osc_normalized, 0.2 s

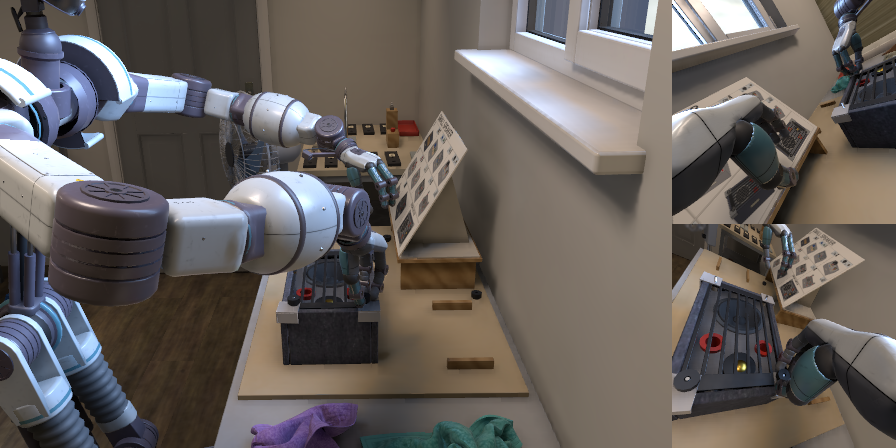R 633 -87 1007, 1 3 -100, 50 86 3, 13, tips 21 40 152, 34 74 154, 9 74 153. L 681 356 1034, 32 -35 -88, -58 67 -47, 58, tips 22 -18 153, 34 -97 155, 9 -97 155. Base. Camera 607 -1193 1588, -2 93 -37, 100 1 -3

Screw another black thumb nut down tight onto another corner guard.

[0.000, 0.000, -0.002, 0.002, -0.006, -0.236, 1.00, 0.000, 0.000, 0.000, 0.000, 0.000, 0.000, 0.000, 0.000, 0.000, 0.000, 0.000, 0.000, 0.000, 0.000, 0.000, 0.02, 0.000, 0.000, 0.000, 0.000, 0.000, 0.000, 0.000, 0.000, 0.000, 0.000, 0.000, 0.000]
